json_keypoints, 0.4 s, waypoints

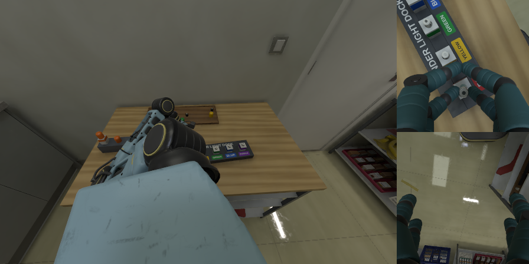R 411 -181 274, 0 0 -100, 0 100 0, 112, tips 19 -66 131, 19 66 131, -19 66 131, -19 -66 131. L 140 449 119, 38 -29 -88, -60 -80 0, 0, tips 19 5 131, 19 -8 130, -19 -11 131, -19 14 131. Base. Head 74 47. Camera 73 77 618, 18 65 -73, 96 -27 0
{"right": {"points": [411.3, -181.4, 393.5, 411.1, -247.3, 273.6, 411.1, -115.6, 273.5], "thumb": [18.6, -65.8, 131.2], "index": [18.6, 65.7, 131.2], "middle": [-18.6, 65.7, 131.2], "ring": [-18.6, -65.7, 131.2]}, "left": {"points": [94.3, 484.3, 223.8, 134.4, 441.2, 118.8, 146.4, 457.1, 118.7], "thumb": [18.6, 4.9, 130.5], "index": [18.6, -8.3, 130.2], "middle": [-18.6, -11.3, 131.4], "ring": [-18.6, 14.3, 131.3]}, "base": [0.0, 0.0, 0.000], "head": [1.295, 0.825]}

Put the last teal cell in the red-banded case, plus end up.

{"right": {"points": [411.2, -181.7, 393.4, 411.1, -247.6, 273.5, 411.1, -115.9, 273.4]}, "left": {"points": [91.9, 485.9, 220.8, 132.0, 442.8, 115.8, 144.0, 458.8, 115.7], "thumb": [18.6, 2.5, 129.7], "index": [18.6, -4.8, 129.6], "middle": [-18.6, -5.5, 129.1], "ring": [-18.6, 8.2, 129.3]}, "head": [1.292, 0.824]}
